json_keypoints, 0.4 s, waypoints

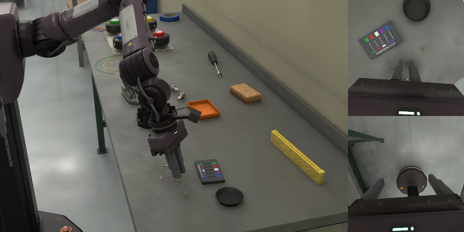R 508 57 198, 0 0 -100, 0 -100 0, 110. L 531 512 32, 19 22 -96, 75 -66 0, 14. Camera 1447 267 673, -86 22 -45, 25 97 -1
{"right": {"points": [508.5, 57.5, 317.6, 508.3, 122.2, 197.5, 508.3, -7.8, 197.8]}, "left": {"points": [508.3, 485.6, 147.1, 543.9, 501.0, 32.3, 518.0, 523.5, 32.4]}}

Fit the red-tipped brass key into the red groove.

{"right": {"points": [508.6, 57.4, 317.5, 508.5, 122.2, 197.4, 508.5, -7.8, 197.6]}, "left": {"points": [510.6, 486.0, 128.2, 546.0, 501.3, 13.3, 520.2, 523.8, 13.4]}}
